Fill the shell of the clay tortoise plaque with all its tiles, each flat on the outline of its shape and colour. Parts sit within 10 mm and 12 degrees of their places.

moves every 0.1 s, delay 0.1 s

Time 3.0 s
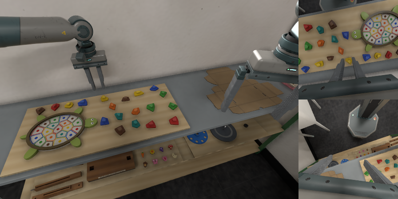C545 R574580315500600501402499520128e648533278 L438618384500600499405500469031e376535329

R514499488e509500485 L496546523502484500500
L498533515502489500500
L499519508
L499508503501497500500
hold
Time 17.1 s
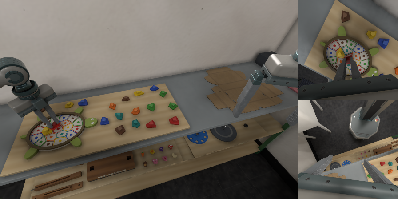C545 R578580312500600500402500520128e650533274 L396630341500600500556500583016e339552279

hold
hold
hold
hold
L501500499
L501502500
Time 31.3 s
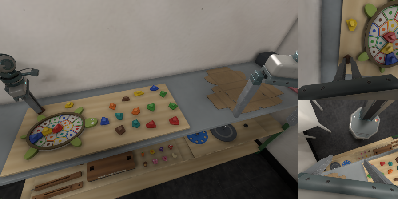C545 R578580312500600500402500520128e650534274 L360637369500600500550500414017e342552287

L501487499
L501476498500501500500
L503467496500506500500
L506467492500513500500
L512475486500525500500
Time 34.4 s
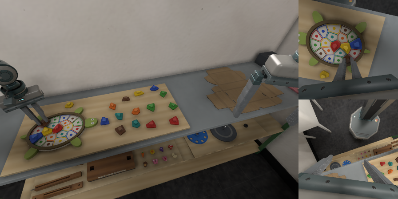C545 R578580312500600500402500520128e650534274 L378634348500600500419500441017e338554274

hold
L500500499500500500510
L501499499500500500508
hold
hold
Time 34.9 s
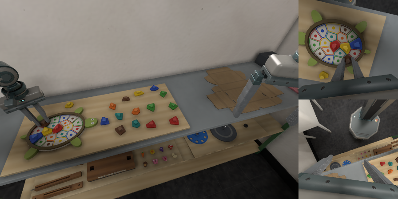C545 R578580312500600500402500520128e650534274 L378635348500600500419500441025e338554274

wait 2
L500487499
L501477500
L506475509
L512482520500498500507
L523489541500496500500
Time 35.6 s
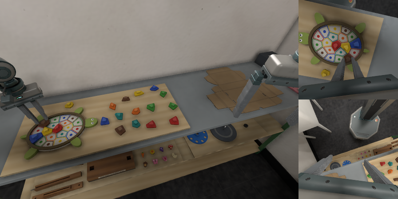C545 R578580312500600500402500520128e650534274 L378629350500600500419500441025e339553277

L531494557500495500500
L535498564500495500500e531491568
L533503559501495500500e532492563
L525509544501496501500
L517512530501497500500
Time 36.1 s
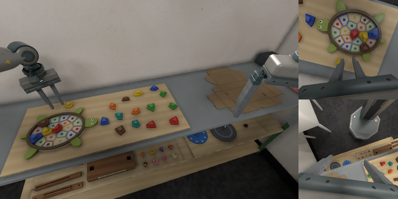C545 R577580312500600500402500520128e650534273 L390628372500600499423500436032e349550301

L509511516
L504506507501499500500
hold
hold
hold
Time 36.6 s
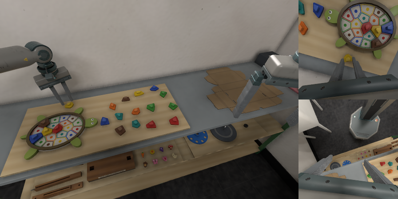C545 R577580312500600500402500520128e650534274 L394632379500600500425500434032e352551305

L500505499
L500511499
L500513499
L501510499
L501506498
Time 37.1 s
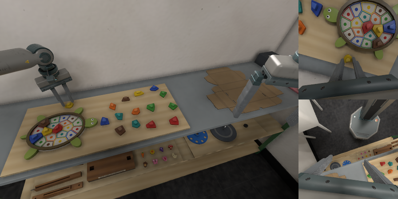C545 R577580312500600500402500520128e650534274 L393635379500600500425500434032e352552306

L500503498
hold
hold
hold
L501499499500500500467
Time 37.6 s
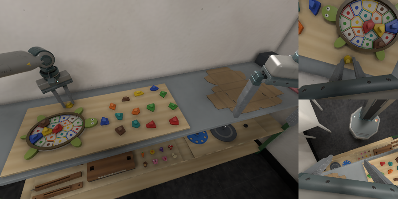C545 R577580312500600500402500520128e650534274 L393637379500600500425500434032e352552306

hold
hold
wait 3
L501487499
L501475498
L503466491500501500500
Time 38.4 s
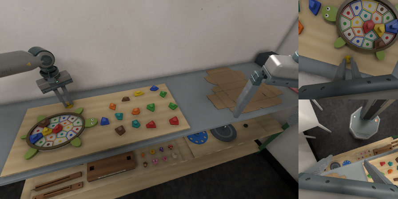C545 R577580312500600500402500520128e650534274 L394635379500600500425500434017e352551305

L507466481500502500500
L513475465500504500500
L518485450500506500500
L521492441500507500500
L522496437499508500500
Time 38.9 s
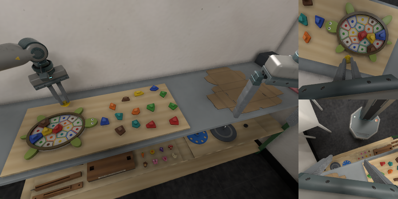C545 R577580312500600500402500520128e650534274 L399625364500600501421500439017e347550296

L521500441499507500500
L519503448499506500500
L514504461499504499500
L510505473499503499500
L505512485
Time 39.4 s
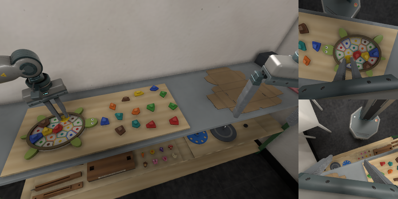C545 R577580312500600500402500520128e650534274 L405626346500600501416500445017e342552288

L503519492
L501517497
hold
hold
L501500499
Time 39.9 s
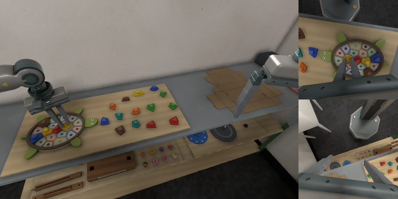C545 R577580312500600500402500520128e650534274 L406631343500600500416500446017e342553288

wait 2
L500499499
L500499499
L500501499
L500503499
L500505499
L500506499
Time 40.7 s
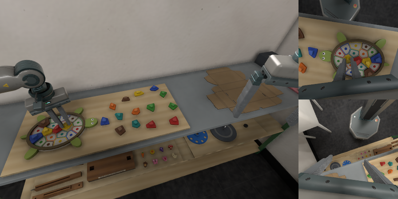C545 R577580312500600500402500520128e650534274 L406632343500600500416500446017e342553288

L501506499
L501506499
hold
L500501500500500500510
L500500500500500500507
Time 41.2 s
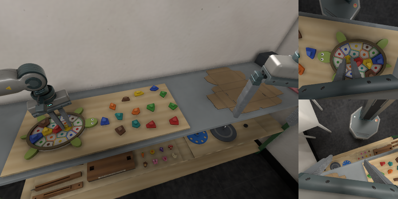C545 R577580312500600500402500520128e650534274 L406635343500600500416500446017e343554288

L500499499
hold
hold
hold
L500487499
L502477500
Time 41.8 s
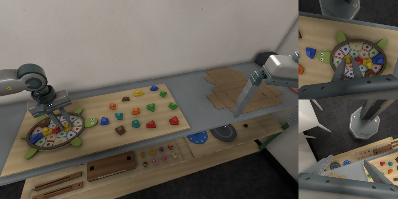C545 R578580312500600500402500520128e650534274 L406633343500600500416500446024e343554288

Re500502501 L510476501501496500500e504492508
L520483503500491500508
L538489508500482500500
L554493512500474500500
L565495515500468500500e538490562
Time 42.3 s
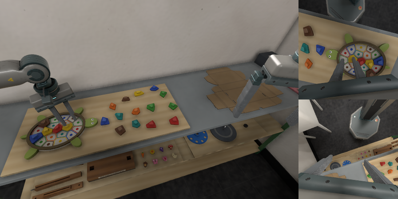C545 R578580312500600500402500520128e650534274 L419627347500600500430500429032e347551297

L568498515500467500500
L564501514500469500500
L556505511500473500500
L542511508500479500500
L528514505501485499500
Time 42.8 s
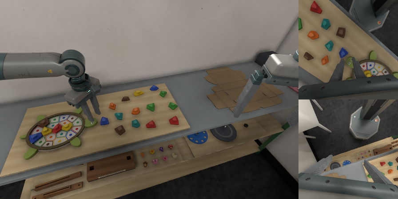C545 R577579312500600500402500520128e650534274 L442629352499600500463499407032e364548320

L515512503
hold
hold
L501499499500500500500
hold
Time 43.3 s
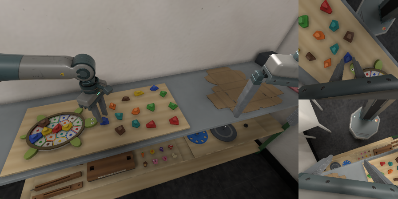C545 R577579312500600500402500520128e650534274 L445632352500600500467500405032e367550323

hold
L500506499
L499512499
L499514499
L500511499
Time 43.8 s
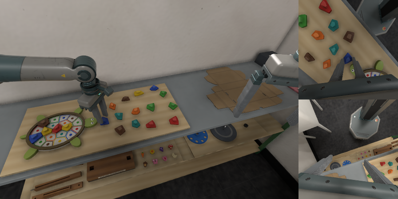C545 R577579312500600500402500520128e650534274 L445635352500600500467500405032e367551323

L500506499
L500503499
hold
hold
L500499499500500500468
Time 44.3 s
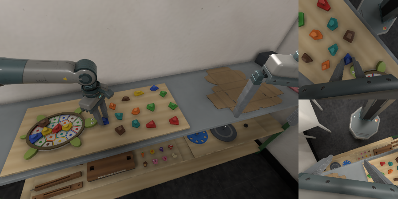C545 R577579312500600500402500520128e650534274 L445637353500600500467500406032e367552323

hold
hold
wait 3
L500488499
L499476499500501500500
L493467500500506500500
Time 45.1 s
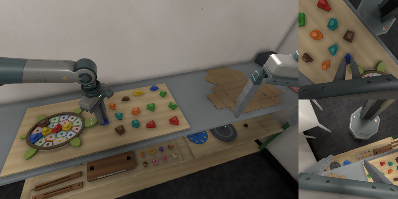C545 R577579312500600500402500520128e650534274 L445634352500600500467500406017e367551323

L485467500500513500500e490484489
L470475502500525500500
L458484504500536500500
L449491504500544500500
L445495504500547500500
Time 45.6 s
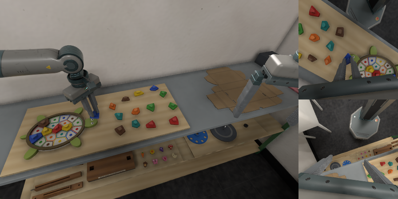C545 R577580312500600500402500520128e650534274 L433624354500600500435500424017e358548313

L444497504500548501500
L445498504500549501500
L445499504500549501500
L446500504500548501500
L450501504500544501500e485501472
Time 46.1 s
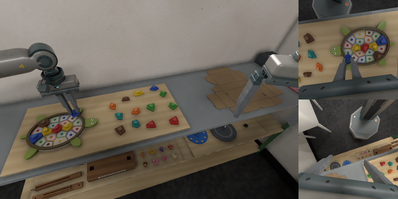C545 R577580312500600500402500520128e650534274 L410624356500600500401500484017e347550298

L456502504501539501500
L468503503501529500500
L478505501500520500500
L488513500500511501500
L495520499
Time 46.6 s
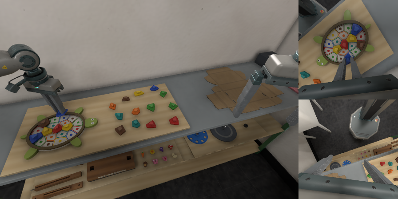C545 R578580312500600500402500520128e650534274 L396626358500600500403500524017e344551291

L499518499
hold
hold
hold
hold
L501500499
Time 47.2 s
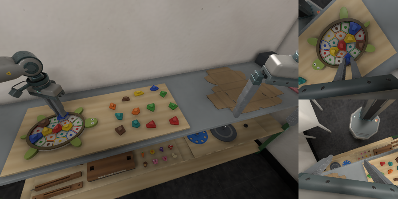C545 R577580312500600500402500520128e650534274 L396631357500600500403500526017e344552291

L501502499
L501504499
L500505499
L500506499
L500506500
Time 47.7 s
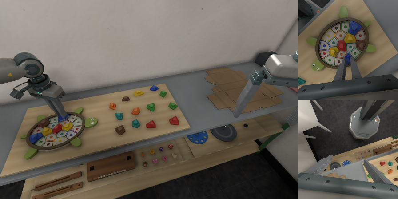C545 R577580312500600500402500520128e650534274 L396633357499600500403500525017e344552291

L501505499
hold
L501500499500500500510
L500499499500500500507
hold
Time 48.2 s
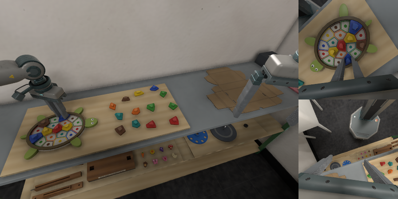C545 R577580312500600500402500520128e650534274 L396635358500600500403500525024e344552292

hold
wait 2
L501487499
L502477499500499500500
L510475502501494500500
L522482507501486500503
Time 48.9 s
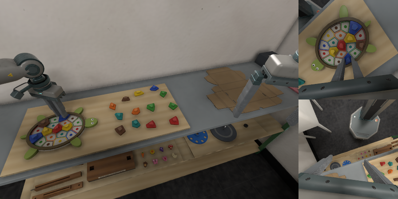C545 R578580312500600500402500520128e650534274 L396631358500600500403500525024e344552291

L541489514500473500500e519492535
L559492520500461500500e530489551
L571493524500453500500e538489559
L575494525500450500500
L576496525500449499500
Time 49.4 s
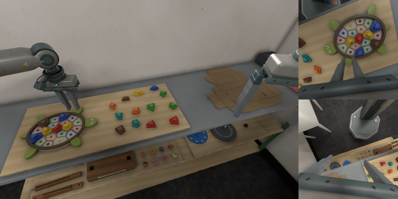C545 R577579312500600500402500520128e650534274 L416626365499600500402499478027e356547310

L575499525500450499500
L569503523501453499500
L560507520501459500500
L545513514501469500500
L531516510501479499500
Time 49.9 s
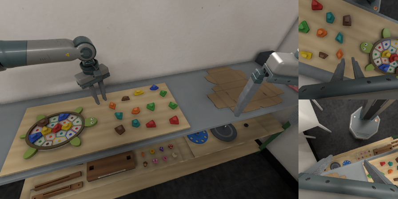C545 R577579312500600500402500520128e650533274 L445627375499600500437499422027e376547330

L516512505501488499500
hold
L502501500
hold
hold
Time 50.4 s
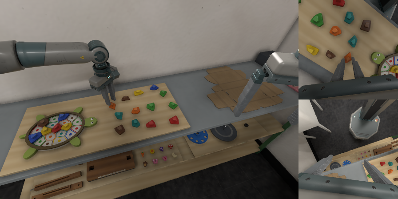C545 R577578311500600500402500520128e650533274 L451630377500600500449500414027e379548333

hold
L499506499
L499512499
L499514499
L500511499
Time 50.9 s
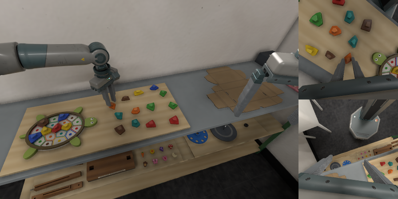C545 R577578311500600500402500520128e650533274 L451634377500600500449500414027e379550333

L500506499
L500503499
hold
hold
L500499499500500500473
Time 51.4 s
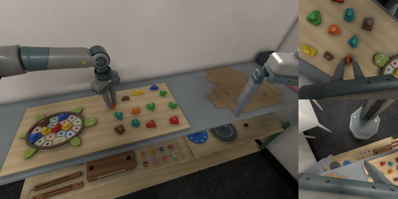C545 R577578311500600500402500520128e650533274 L451636377500600500449500414026e379551333

hold
hold
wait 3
L500487499
L499476498500499500500
L491467494500495500500
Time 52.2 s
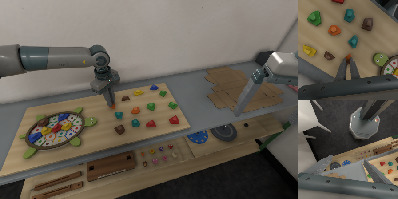C545 R577579311500600500402500520128e650533274 L451633377500600500449500414013e379550333

L480466488500489500500
L462474478500478500500
L447482470500469500500
L435491464499463500500e448499450
L431494461499460500500e447501443
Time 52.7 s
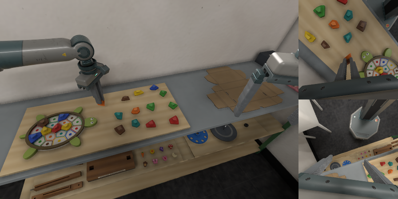C545 R577579311500600500402500520128e650533274 L435623368500600501479501402013e364546320

L431498460499459500500
L433500461499460500500
L438503464499463500500
L446505468500468501500
L459505476500476501500
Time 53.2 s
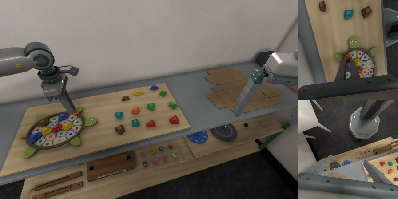C545 R577579312500600500402500520128e650533274 L408624353501600500534500406013e346550295

L473506484500484501500
L485512491500491500500
L494519496
L499517498
L500510499
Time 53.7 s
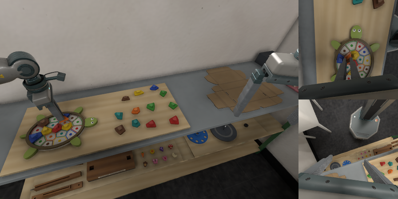C545 R578579312500600500402500520128e650533274 L400629349500600500547500412013e342552287

hold
hold
hold
hold
L501501499
L501504499
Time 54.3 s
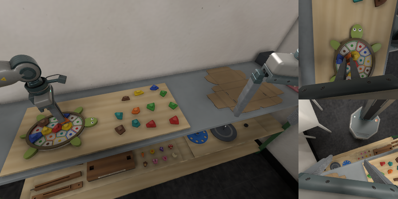C545 R577579312500600500402500520128e650533274 L400631349500600500547500412013e342552287

L501505499
L500506499
L500506499
L500505499
L501503499
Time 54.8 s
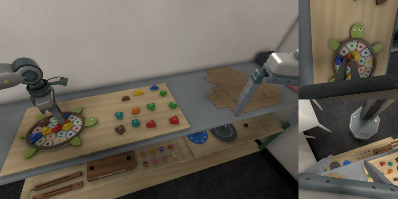C545 R577579312500600500402500520128e650533274 L400633349500600500547500412013e342553288

L501501499500500500510
L500500499500500501507
L500499499
hold
L501499499500500500500
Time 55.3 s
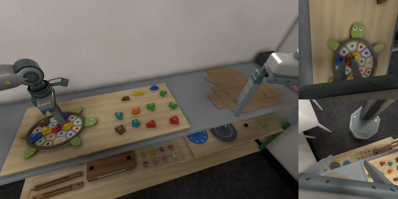C545 R577579312500600500402500520128e650533274 L400634349500600500547500412020e343553288

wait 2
L500487499
L502477499500499500500
L511475501500494500500
L524481503500488500511
L546488508500477500500e520491539
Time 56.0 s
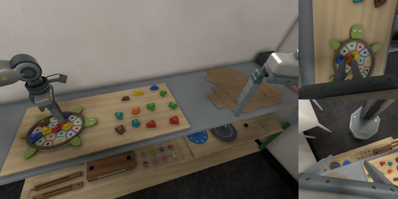C545 R578579312500600500402500520128e650533274 L402628350500600500551500414020e343552290

L565491512500467500500e530488555
L579493514500459500500e540487566
L584494514500456500500e550488570
L585497514500455500500
L583499514500456500500
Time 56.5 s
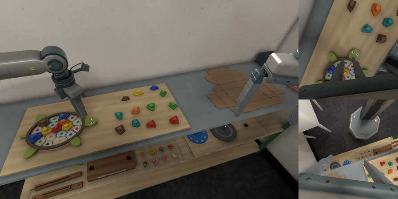C545 R577579312500600500402500520128e650533274 L430625355500600500586500449031e360547315

L577503513501460499500
L568508511501465499500
L551514508501473499500
L534516505500481499500
L518512502e517504512
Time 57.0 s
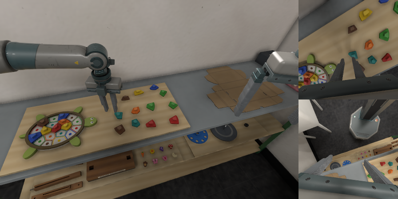C545 R577578311500600500402500520128e650533274 L458628360499600500600501498031e380547334

L508507501
hold
hold
L500499499
hold
L499502499
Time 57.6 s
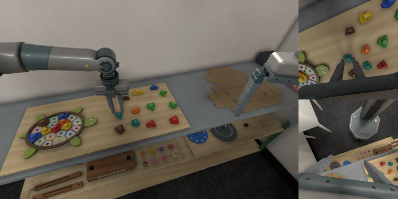C545 R577578311500600500402500520128e650533274 L462631361500600500600500504031e382548335

L499509499
L499513499
L500512499
L500508499
L500504499
